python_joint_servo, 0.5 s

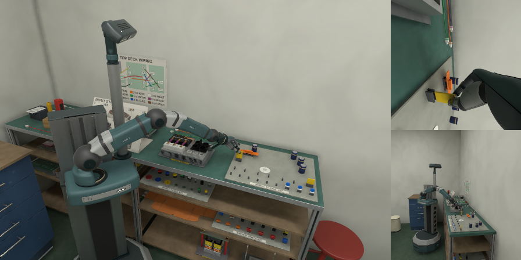R joints -89 61 61 -4 -57, 90 825 82, 51 54 -67, -66 75 9, 0, tips 15 41 125, 16 55 126, 6 44 66. Torso joints 608. Base. Camera 1067 -53 867, -77 45 -45, 48 87 4
arm.servo_j([-1.558, 1.073, 1.062, -0.063, -0.991])
arm.gripper.move(0.000)
arm.move_thumb(0.015, 0.041, 0.125)
arm.move_index(0.016, 0.055, 0.126)
arm.move_middle(0.006, 0.044, 0.066)
torso.move(0.608)
base.move(0.000, 0.000, 0.000)

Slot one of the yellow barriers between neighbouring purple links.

arm.servo_j([-1.559, 1.050, 1.066, -0.043, -0.990])
arm.move_thumb(0.016, 0.048, 0.122)
arm.move_index(0.017, 0.048, 0.124)
arm.move_middle(0.006, 0.045, 0.064)
